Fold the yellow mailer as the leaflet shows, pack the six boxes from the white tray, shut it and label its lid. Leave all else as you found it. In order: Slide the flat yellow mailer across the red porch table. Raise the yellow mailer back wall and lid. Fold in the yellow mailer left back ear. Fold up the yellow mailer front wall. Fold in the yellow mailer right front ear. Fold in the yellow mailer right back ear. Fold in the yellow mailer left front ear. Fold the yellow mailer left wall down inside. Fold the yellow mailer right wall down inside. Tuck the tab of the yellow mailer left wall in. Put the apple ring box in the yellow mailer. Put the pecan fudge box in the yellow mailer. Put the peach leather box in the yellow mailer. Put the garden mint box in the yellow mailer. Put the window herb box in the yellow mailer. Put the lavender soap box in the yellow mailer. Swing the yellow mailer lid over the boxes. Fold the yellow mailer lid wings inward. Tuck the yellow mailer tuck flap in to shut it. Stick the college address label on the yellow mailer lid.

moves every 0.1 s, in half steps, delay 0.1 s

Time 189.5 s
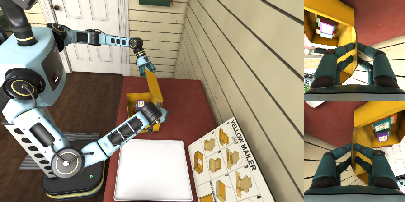C544 R519661389530572563409501541000t518491629i519505628m481507629r481494628e441636312 L507661465546572449575498566000t518509628i519495627m481493628r481506628e412631524

R475500520503564500500 L482500472497434500500
R478500523503564500500 L485500469499434499500
R481500526503566500500 L489500468499434499500
R484500529503566500500 L493500466499434499500
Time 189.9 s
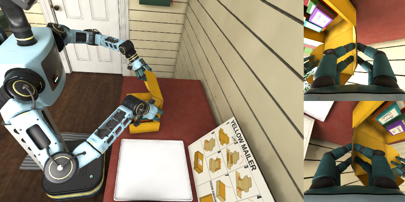C544 R516661391549572549428501570000t518491629i519504628m481507629r481494629e437638310 L505661462561572467548499588000t518509628i519496627m481493628r481506629e410632525

R487500529501566501500 L498500468499432499500
R489500529501566499500t500514493m500477485r500525484 L498500468499432499500i500519488m500521487r500476484
R489502529501566496500 L498500468500434497500
R478508523505556483500 L488508469501444484500
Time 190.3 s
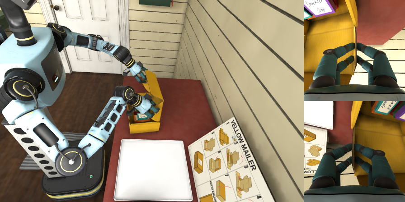C544 R513661396566572524465500594000t519492629i519505628m481506629r481493629e441643318 L503661457570571497505500600000t518508628i519495627m481494628r481507629e417638516

R466516515508542469500 L474516472502456469500
R453528506510524452500 L458528480506474453500
R448538497510510443500 L450538486508488442500
R449546493510500437500 L449546490511500436500
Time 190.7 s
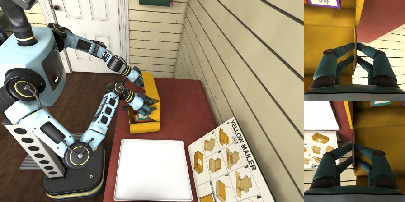C544 R510663398578562507491499600000t519492629i519505628m481506629r481493629e439650325 L501663454576563516478501598000t518508628i519495627m481494628r481507629e420644509

R453552491507496435500 L452554493514504436500e444534513
R459558491505492433500e441522469 L457560496517508436500e451530506
R464558494504490438500 L463560495517510439500e462528497
R473544496502492455500 L473544496513508457500
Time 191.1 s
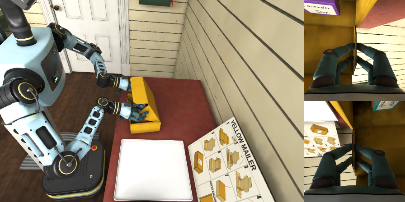C544 R502669397595529509492496600000t519492629i519505628m481506629r481493629e427655318 L493669452593530521477504597000t518508628i519495627m481493628r481507628e410651511

hold
hold
hold
hold
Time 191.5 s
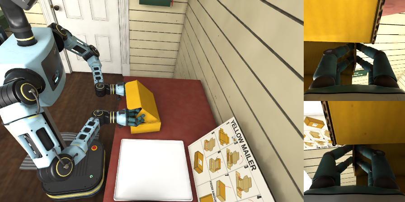C544 R498675396599505513487496599000t519492629i519505628m481506629r481493629e423657317 L489675452598506518482503598000t518508628i519495627m481494628r481507628e407653510

L499502499503502500500t500488494i500518489m500520487r500478486
L497502500506504500500t500492497i500513493m500515492r500484491
L497502500507504501500t500497499i500504498m500505498r500494497
L496502502507504501500t500501500i500499500m500499500r500501500
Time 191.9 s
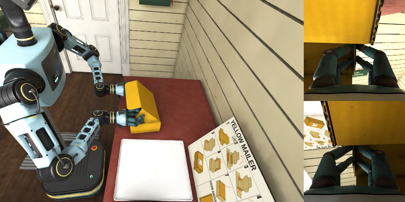C544 R498675396599505513487496599000t519492629i519505628m481506629r481493629e423657317 L489675452599505516484502599000t518509628i519495628m481494628r481507629e406653511

L496502502507504501500t500503500i500497500m500497500r500502500
L489502500507504501500t500500499i500500499m500499500r500499500
R499500501497500500500 L446498496t500501500i500499500m500498500r500500499
L404494497504502501500t500505500i500493501m500492501r500505500
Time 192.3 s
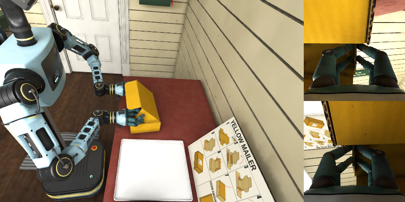C544 R498675396599505513487496599000t519492629i519505628m481506629r481493629e423657317 L488675452599505514486499599002t518511629i519493628m481492628r481511630e406652512

L407492525503502503500t500511501i500488502m500489501r500510500
L444494565506502506500t500510502i500489502m500490502r500510501
L495488592513504518500t500508502i500489502m500490502r500510501e467422576
Rt500513494m500476485r500526483 L531476598524510536500t500506501i500490501m500491501r500508501
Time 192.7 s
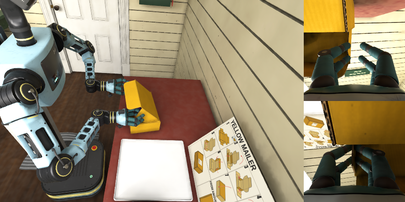C544 R498675396599505513487497599000t519492629i519505628m481506629r481493629e423657317 L475674457599508512488496599022t518521630i519483629m481482630r481520630e398649518

L560460579535516556500i500492501
L576446553544520570500t500504500i500493501m500494500r500505501
L576436525547528578500
L565432504546534582500t500504500i500496500m500496500r500504500
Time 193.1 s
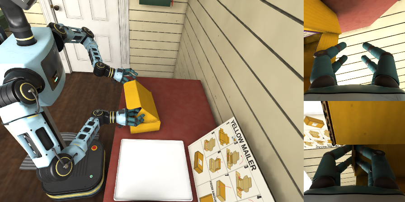C544 R498675396599505513487497599000t518492629i519505628m481506629r481493629e423657317 L486669471592538509502472596037t518527631i519473631m481474631r481526631e397632530

L543428483542542584500i500497500r500503500
L526426464536548584500t500504500i500496500m500496500r500504500
L506426448531554584500
L491426431526558583500t500503500i500496500m500496500r500504500
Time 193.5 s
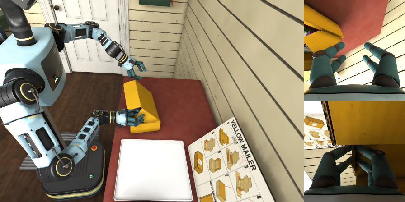C544 R498675396599505513487497599000t518491629i519505628m481506629r481493629e423657317 L493657468566575504542460581045t518531631i519470631m481470631r481530631e410620529

L482432417523562583500
L478442402522564579500t500503500i500497500m500497500r500503500
L481468380517564566500
L485496362513562551500t500503500i500498500m500497500r500503500e591474372
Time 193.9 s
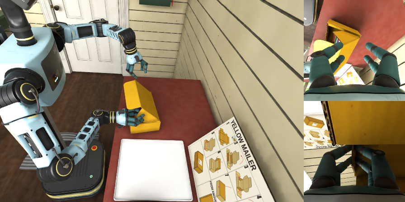C544 R498675396599505513487497599000t518491629i519505628m481506629r481493629e423657317 L490648456529596500578476557050t518533631i519467631m481467631r481533631e429611516

L489520352507560537500r500502500e573488371
L490532359504554525500e557500373
L492526401502536516500
L493516449500518506500
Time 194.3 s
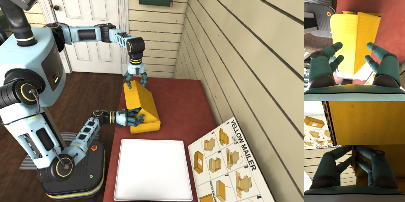C544 R498675396599505513487497599000t518491629i519505628m481506629r481493629e423657317 L488649429501600500598499520055t518536631i519465631m481464631r481535631e444608493

hold
hold
hold
hold
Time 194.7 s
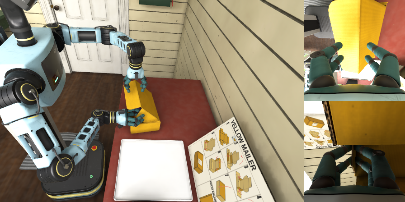C544 R498675396599505513487497599000t518491629i519505628m481506629r481493629e423657317 L487651425500600500599500516055t518536631i519465631m481464631r481535631e445609487

hold
L500500503
hold
L500500503
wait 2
L496512502500498500500
Rt500511495i500482489m500478487r500523485 L493524502500496500500
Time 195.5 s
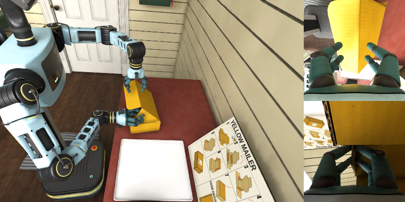C544 R498675396599505513487497599000t518491629i519505628m481506629r481493629e423657317 L487651425500600500599500516055t518536631i519465631m481464631r481535631e445609488

R500500500497496500500t500508497i500486492m500483490r500520488 L492534500
R499500499496494499500t500505498i500490495m500488493r500514492 L490534502500496500500
R499500499496492499500t500502499i500497498m500496498r500505497 L493522502
R499500499496492499500t500499500i500501500m500501500r500499500
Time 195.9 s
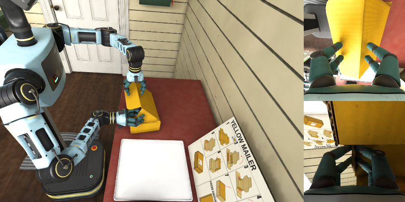C544 R498675396599505515485499599000t518491629i519505628m481507629r481493629e423656316 L486656425500600500598500518055t518536631i519465631m481464631r481535631e445612488

R497500497494490500500t500497500i500502500m500503500r500497500 L497504500
R491500495494490500500t500499500i500500499m500501500r500500499
R454498487496494499500t500498500i500501500m500502500r500499500 Li500499500
R417494474t500494500i500506500m500507500r500494500
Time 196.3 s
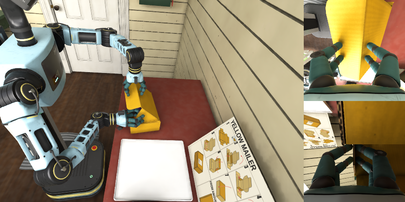C544 R497675395598506521479502598003t518489629i519508628m481509629r481491629e423654313 L486657425500600500598500519055t518536631i519465631m481464631r481535631e445612489

R425492445497498500500t500491501i500513502m500511501r500490502
R464494419497496506500t500493501i500512502m500509501
R515496412498492526500t500493501i500510502m500508501r500491502
R549496422501486548500t500496501i500505501
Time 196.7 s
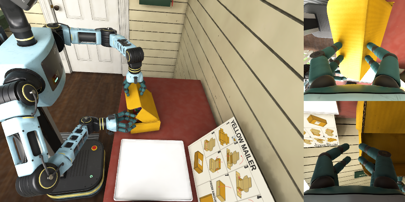C544 R487675385597509523477503597022t518481630i519519630m481518630r481482630e417649304 L486657425500600500598500519055t518536631i519464631m481464631r481536631e445613489

R562494449508480568500
R559492476511478579500r500499500
R551490493512478580500
R545490504513478579500t500501500i500499500m500499500r500501500
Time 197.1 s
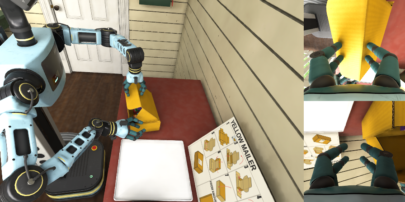C544 R497676377583544534468488594029t518477631i519522631m481522631r481478631e418631293 L486657425500600500598500519056t518536631i519464631m481464631r481536631e445613489

R545490504513480576500t500503499i500496499m500496499r500504499
R547490506515480575500t500501500i500499500m500500501r500501500e561464522
R550490509513478576500t500502500i500497500m500498500r500503500
R551492510515476580500t500505499i500493498m500493498r500507498
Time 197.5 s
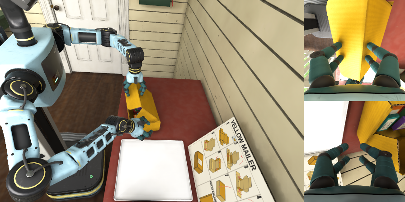C544 R504676377556570545468469589025t518479630i519520630m481520630r481480631e426622294 L486657425500600500598500519056t518536631i519464631m481464631r481536631e445612489

R551498518516474584500t500501500i500498500m500498500r500502500
R548508531518474586500i500501501m500501501r500498501
R535522550516478573500t500498501
R515542569511484549500
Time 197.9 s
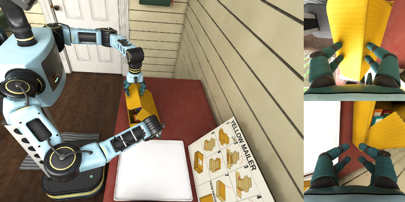C544 R513677379511582556477447582020t518481630i519517630m481518630r481483630e443623307 L486657425500600500598500519056t518536631i519464631m481464631r481536631e445612489

R496552571505492527500m500501500r500499500
R490548554 L496498502
R490538531
R495530514
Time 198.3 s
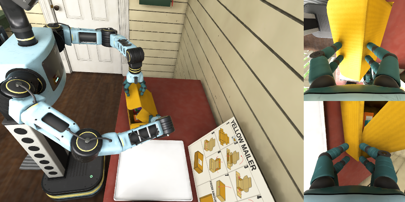C544 R514685391487578561485438577023t518480631i519519631m481520631r481480631e452629323 L486657425500600500598500519056t518536631i519464631m481464631r481536631e445612489

R496522504 L499504501500500497500t500501500i500499500m500499500r500501500
R496514502 L503514503501500487500r500502500
L507524504502500480500t500501500
R497510503m500498500 L511530505505500477500i500499500
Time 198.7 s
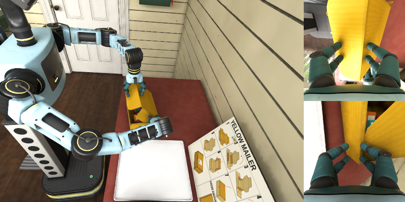C544 R514688391488578561485438577025t518480631i519521631m481522631r481480631e452630325 L486659425504600501598496519057t518537631i519463631m481463631r481537631e445613489

L513530504505500477500
Ri500497500m500497500 L513530504505500477500t500499501i500500501r500499501
Rm500496500 L510532504504500476500t500497500i500504500m500504500r500496500
L506532503504500473500t500494499i500510499m500510499r500490499
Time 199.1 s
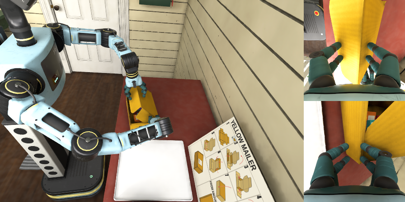C544 R514688391488578561485437577025t518480631i519522631m481522631r481480631e452630325 L489664426518598504597482518058t518537631i519462631m481463631r481538631e444614491

Rm500495500 L500534503505500472500t500494499
Ri500496499 L492534500506500470500i500509499
L489530500506500473500
Ri500496499m500495499 L492520500502500483500i500505500
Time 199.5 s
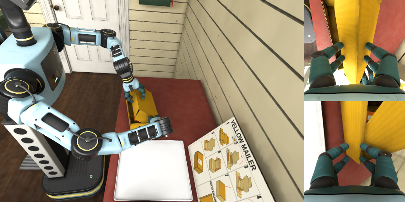C544 R514687391488578562485437576025t518480631i519521631m481521632r481480631e452630325 L489669426535594507592465518048t518532630i519468630m481468630r481532630e443616493

Lm500504500
Ri500496500m500495499 Lt500499500i500502500m500502500r500498500
Lt500501501i500500501m500500501r500500501
Ri500496500m500495499 Li500499500m500499501r500501501
L499508501501500496500t500502500i500498500m500498500r500502500
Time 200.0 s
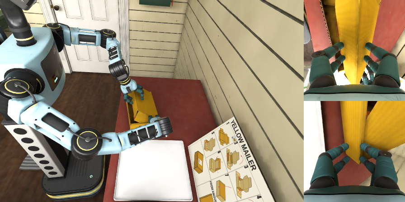C544 R514687391488578562485437576024t518480631i519520631m481520631r481480631e452630325 L488670426540591507590459517048t518533630i519468631m481468631r481532630e442617494

L494518503504500487500t500501500i500498500m500498500r500502500
L490526502505500480500
Ri500495499 L489530500505500480500i500499500
L489530500502500486500
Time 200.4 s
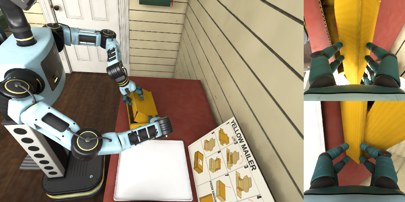C544 R514687391488578562485437576024t518480631i519520631m481520631r481480631e452630325 L488672426545589509587454517054t518535631i519465631m481466631r481535631e442618494

Rm500495499 L489530500500500497500i500501500
L490530502497500509500t500501500i500501500
Rm500495499 L490526502496500524500i500501500m500501500
L492522500494500536500t500499500r500499500
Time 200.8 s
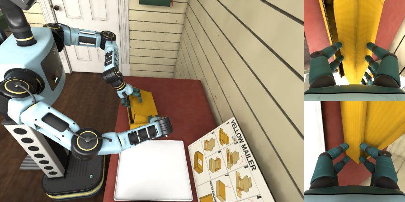C544 R514687391488578562485437576024t518480631i519520631m481520631r481480631e452630325 L486677425549586509585450516056t518536631i519464631m481464631r481536631e441621494

Ri500496500 L492518500491500541500t500499500i500501500m500501500
L489518500491500541500t500496500i500507500m500507500r500493500
L483516498493500537500t500494500i500510499m500510499r500490500
L479514496492500531500t500497500i500504500m500504500r500495500
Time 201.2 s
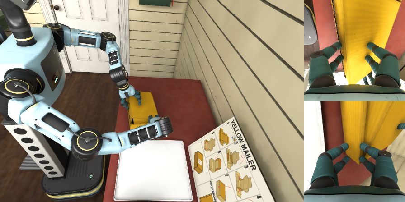C544 R514687391488578562485437576024t518480631i519520631m481520631r481480631e452630325 L484680425530595506594469518055t518536631i519465631m481465631r481536631e441622494

Ri500495500 L476514496494500524500t500502500i500496500m500496500r500502500
L476518496495500520500t500503500r500503500
Rm500494500 L480522498498500514500t500503500i500494500m500493500r500504500
L486520498497500511500t500501500m500496500
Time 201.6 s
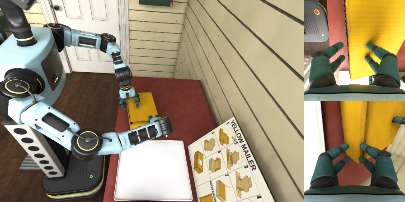C544 R514687391488578562485437576024t518480631i519520631m481520631r481480631e452630325 L480683424516599503597484518052t518535631i519467631m481468631r481535631e441624493

L490514499499500507500
Ri500495499 Lr500499500
hold
Rm500495498
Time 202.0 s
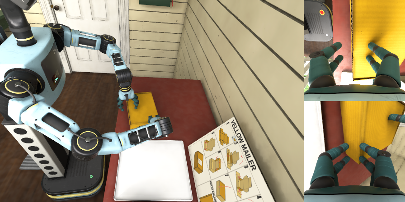C544 R514687391488578562485437576023t518480631i519520631m481520632r481480631e452630325 L478685424510599502598490518060t518539631i519463631m481463631r481539631e441625492

Lt500498500
Lr500497500
hold
Rm500495499 Lt500497500
Lr500496499
Ri500496499
Lt500497500
Lr500499500
Lt500496500r500501501
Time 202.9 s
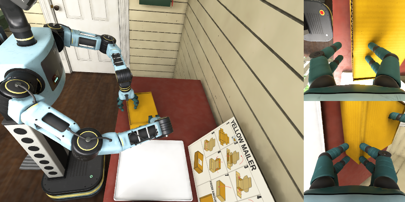C544 R514687392488578562485437576023t518480631i519520631m481520631r481480631e452630325 L478685424510599502598490518059t518539631i519463631m481463631r481536630e441625492

L502484504499496501500t500497500r500501501
L509448511494488503500e503474511
R501500493m500496499 L522422523486472503500t500498500i500504500m500504500r500495500
R506476479 L539428540475452506500t500493500i500512499m500512499r500487499
R512452461t500498500i500499499m500498499r500497500 L552448555466434509500t500498500i500504500m500504500r500497500
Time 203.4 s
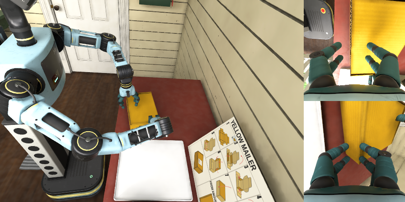C544 R514687391488578561485437576024t518480631i519520631m481520631r481480631e452630325 L479678425509600499596492525056t518536631i519464631m481463631r481536631e441622495

R514438444i500501500m500501500 L558464563462424511500t500491499i500512498m500512498r500489498
R511438433t500496500i500506501m500506501r500496500e496468472 L557470565462420511500t500499501i500499501m500499501r500502501
R509442429i500506501m500506501e496468475 L553476561464420512500t500500501
R508450439 L548484557462422517500t500499500i500501500m500501500r500499500
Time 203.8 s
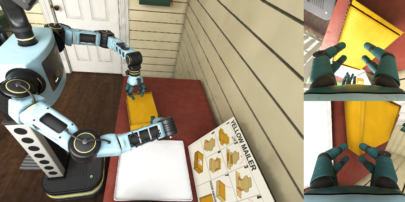C544 R516679383488579561485438577026t518478631i519520631m481519631r481478631e452626321 L489671435507598481577507563039t518529630i519473630m481473630r481527630e436622504

R506470462m500503500 L544494550461422521500t500494499i500508499m500508499r500492499
L538502544461424524500t500495500i500505500m500505500r500495500
L529510536461426529500t500498500i500500501m500501500r500499500
L521516531461428532500t500495499i500507499m500508499r500493499
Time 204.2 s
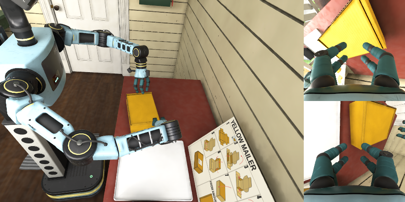C544 R518673375488579561485438577032t518476631i519524631m481524631r481476631e451623318 L496669442508593465544528585035t518527631i519475630m481475631r481525630e431625509

L518520528461428535500t500497500i500503500m500503500r500497500e478522515
L513518521467440529500t500496500i500504500m500504500r500496500
L507512513478462518500t500499500i500503500m500502500
Lt500491497i500515495m500515495r500486495
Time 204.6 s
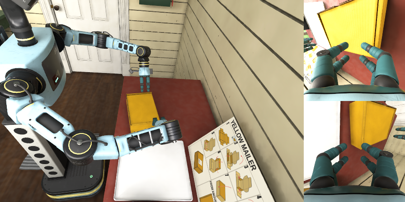C544 R518673375488579561485438577032t518476631i519524631m481524631r481476631e451623318 L501672448510584447492554584027t518522631i519479631m481479630r481521630e428629512

Lt500498499i500504499m500503499r500497499
L497500500500500500500t500492498i500512496m500511496r500488496
Lt500503502i500493503m500493503r500506503
R496498502
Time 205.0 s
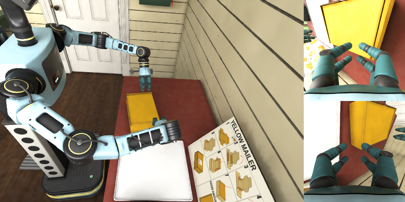C544 R518673375488579561485438577032t518476631i519524631m481524631r481476631e451623318 L502672448511582444484558580013t518517629i519488629m481487628r481513628e426630513

R493500513501500499500 Li500491503
R488500533507498498500
R482500560513496498500e502528518
R475498587518496498500e498544526
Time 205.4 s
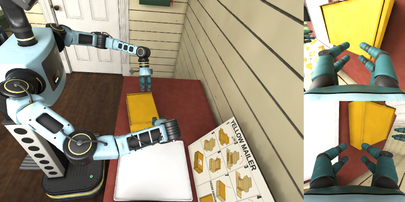C544 R518673376488578561485438577032t518476631i519524631m481524631r481476631e451623318 L502673448511582444484557580022t518519631i519482631m481482631r481518631e426630513

R469492608525496496500e495558531
R464482623532500498500e487570534
R461470626541504497500e477582539
R464454617547512497500e464592541
